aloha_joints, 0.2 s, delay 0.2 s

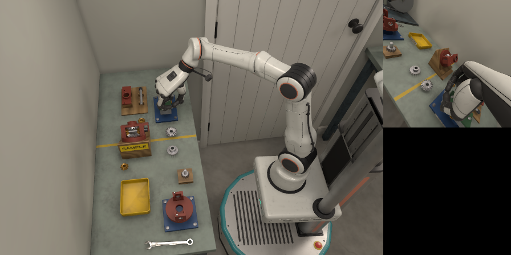R joints 42 11 95 21 76 -106, 562 -256 96, 4 4 -100, 89 45 6, 0, tips 25 51 155, 27 77 155, 10 64 89, -15 61 79, -31 59 72. Torso joints 349. Base. Camera 503 617 1147, -2 -59 -81, -100 4 0
[0.736, 0.200, 1.660, 0.367, 1.329, -1.848, 0.00, 0.025, 0.051, 0.155, 0.027, 0.077, 0.155, 0.010, 0.064, 0.089, -0.015, 0.061, 0.079, -0.031, 0.059, 0.072, 0.349, 0.000, 0.000, 0.000]

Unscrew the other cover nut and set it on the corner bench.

[0.673, -0.032, 1.932, 0.408, 0.904, -1.295, 0.00, 0.026, 0.059, 0.151, 0.027, 0.073, 0.154, 0.010, 0.064, 0.089, -0.015, 0.062, 0.079, -0.030, 0.058, 0.072, 0.349, 0.000, 0.000, 0.000]
